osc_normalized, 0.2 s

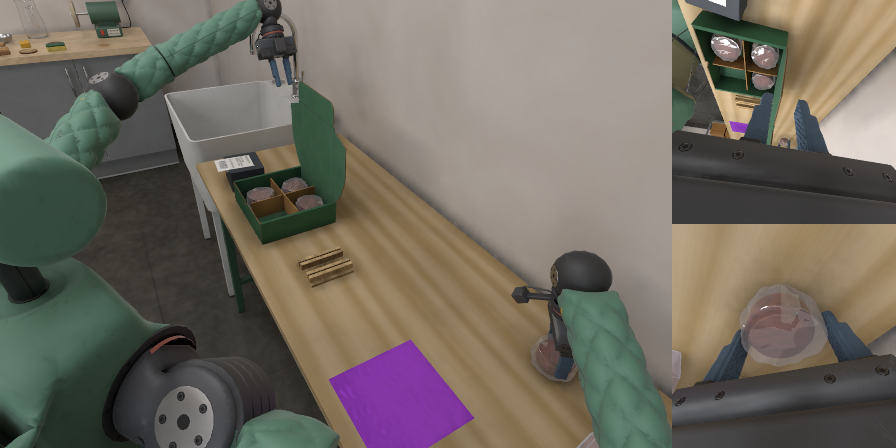R 522 -709 35, 2 -17 -98, 99 14 -1, 82. L 945 159 316, -25 -38 -89, 80 -60 3, 26. Base. Camera -87 -479 702, 73 32 -61, 42 -91 3

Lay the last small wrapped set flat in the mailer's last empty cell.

[0.010, 0.059, 0.189, 0.000, 0.000, 0.000, -0.37, 0.000, -0.002, -0.001, 0.000, 0.000, 0.000, 0.52, 0.000, 0.000, 0.000]
